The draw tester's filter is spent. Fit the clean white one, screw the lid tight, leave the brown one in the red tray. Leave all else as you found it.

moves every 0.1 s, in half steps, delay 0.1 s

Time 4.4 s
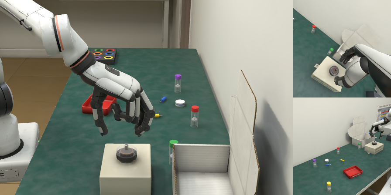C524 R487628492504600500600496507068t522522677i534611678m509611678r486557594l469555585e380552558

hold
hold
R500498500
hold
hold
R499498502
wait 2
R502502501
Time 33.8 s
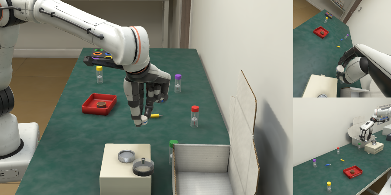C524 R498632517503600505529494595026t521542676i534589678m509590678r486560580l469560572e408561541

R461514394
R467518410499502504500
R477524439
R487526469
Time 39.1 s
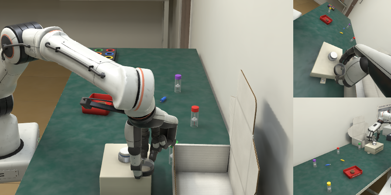C524 R502645479500600500531500595060t521526677i533607678m509607678r486557594l469555584e422579518

hold
Rt500506500i500495500m500495500
hold
Rt500506500i500495500m500495500
Rt500505500i500495500m500495500
Rt500500499i500499500m500501500
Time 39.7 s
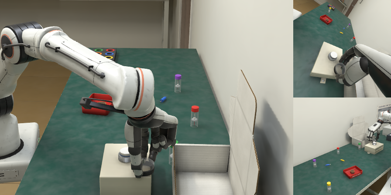C524 R502645479500600500531500595050t521531677i533602678m509603678r486557594l469555584e422579518

Rt501509498i500496499m500497499r500500498l501500499
R499498502t501519495i499493498m500492497r500500496l501501496
Rt502526494i499488497m499488496r500500496
R499490502r500500496l501501496
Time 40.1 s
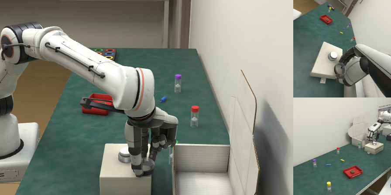C524 R502645479500600500531500595047t521533676i534601678m509602678r486557591l470556582e422579518

R498474501m500488497r500500496l501501497
R494462506m500488497r500500496l501501497
R487458515i498488498r500501496l500501497
R476466530r500501496l500501497
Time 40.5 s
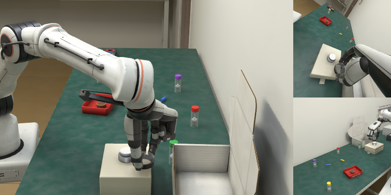C524 R501640480501600500531500595046t521533676i534601678m509601678r486558586l470557578e422579518

R459476550
R453490559r499501496l500501497
R457506552
R470518535
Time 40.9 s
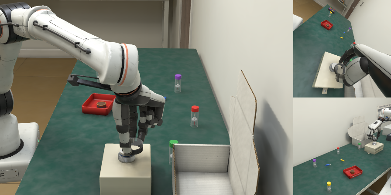C524 R493636490501600499531500595046t521533676i533601678m509601678r486559581l469559574e414568527

R486522517r500502498l500501499
R496518505
hold
hold
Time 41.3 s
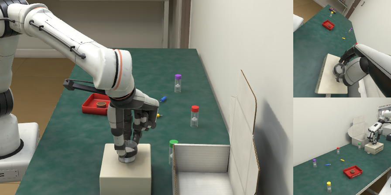C524 R491641493501600500531500595046t521533676i533601678m509601678r486560579l469560572e410565531

hold
R498502499
R498506499499500502500
R498510499
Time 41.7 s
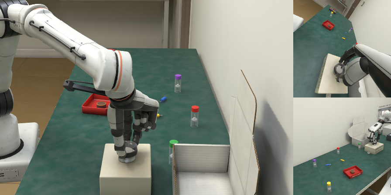C524 R490641493500600500531500595046t521533676i533601678m509601678r486560579l469560572e410565530

R499510502500506500500
R499506504498538499500
R499504502498572499500
R498504501499588498500
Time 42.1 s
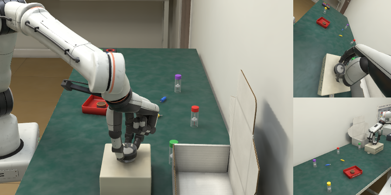C524 R490643493499600500549501587046t522533676i533600678m509600677r486561579l469560572e408564532

R498504501499592498500
R497500503496574499500
R499494504496538499500
R499492502497510497500
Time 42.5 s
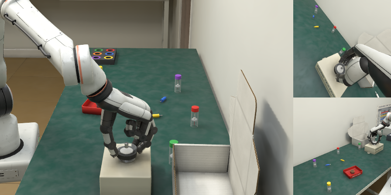C524 R490642493499600501589501546046t521533676i533600678m508601677r486561579l469560572e394556544

hold
hold
R499496502t502520496i499491498m500492498
R499500502t501508499i500497499m500497499
Rt500499500i500501500m500501500
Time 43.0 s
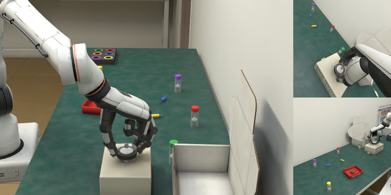C524 R490642493500600500590500544047t521532677i534600678m508601677r486561579l469560572e393555546

Rt500499500
Rt500499500i500502500m500502500
Rt500499500i500502500m500502500
R499502502t500495500i500505500m500505500r500499501l500499501
R499504502500494500500t500490499i500509500m500509500r500499505l501497504
R500504500500462500500t500492500m500507500r500498505l502495506
